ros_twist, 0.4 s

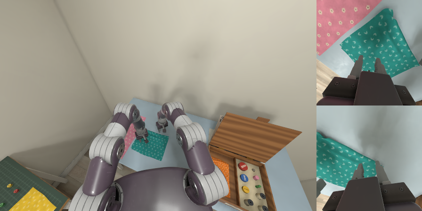R 518 -111 78, -1 0 -100, 24 -97 0, 37. L 447 61 83, 1 -1 -100, 23 -97 1, 37. Base. Camera 24 -11 936, 68 -9 -73, -14 -99 0

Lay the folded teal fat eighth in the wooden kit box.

right_twist: {linear: {x: 0.023, y: 0.043, z: -0.005}, angular: {x: -0.01, y: 0.01, z: -0.66}}
right_gripper: {position: 0.037}
left_twist: {linear: {x: -0.093, y: -0.001, z: -0.007}, angular: {x: 0.01, y: 0.01, z: -0.66}}
left_gripper: {position: 0.037}
cmd_vel: {linear: {x: 0.000, y: 0.000}, angular: {z: 0.000}}
